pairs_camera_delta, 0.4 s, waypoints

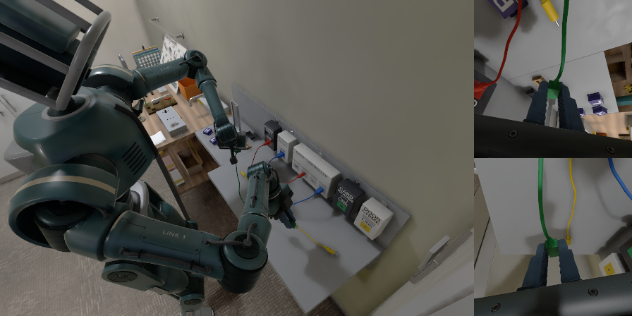R 171 206 774, 50 78 38, 57 -63 53, 16. L -1 -38 1041, 17 25 95, -98 -5 19, 16. Base. Camera 821, -11 -70 -71

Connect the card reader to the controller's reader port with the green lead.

R: position x=+46 y=-27 z=-18 rotation rx=-2.9 ry=-17.9 rz=-18.1 grip=-16 | L: position x=+79 y=+25 z=-73 rotation rx=+2.4 ry=+16.3 rz=+16.2 grip=-16 | base forward=+0 left=+0 turn_left=+0.0
